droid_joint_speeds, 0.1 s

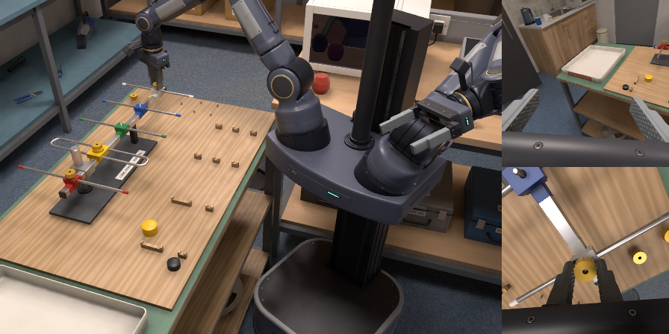R joints 74 21 3 83 -9 57 115, 196 -665 146, 0 0 -100, -4 -100 0, 25. L joints 2 -49 -18 133 32 46 91, 294 255 422, 84 -44 -31, -52 -81 -27, 110. Torso joints 551. Base. Camera 1077 577 972, -58 -53 -62, -68 73 1

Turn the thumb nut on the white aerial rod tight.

[-0.05, 0.00, -0.07, 0.00, 0.04, -0.01, 0.36, 0.86, 0.00, 0.00, 0.00, 0.00, 0.00, 0.00, 0.00, 0.00, 0.000, 0.000, 0.000, 0.00]
